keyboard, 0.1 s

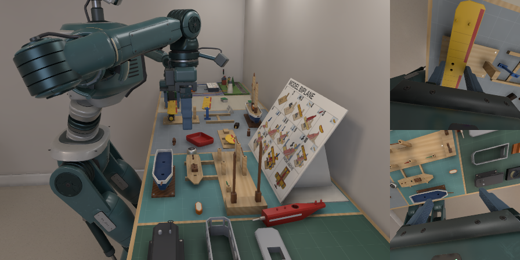R -25 233 733, 0 100 0, 7 0 -100, 110. L -117 417 1499, 0 100 0, 100 0 6, 45. Base. Camera 500, -1 34 94, 100 2 0

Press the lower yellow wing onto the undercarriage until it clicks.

L> f1 x9
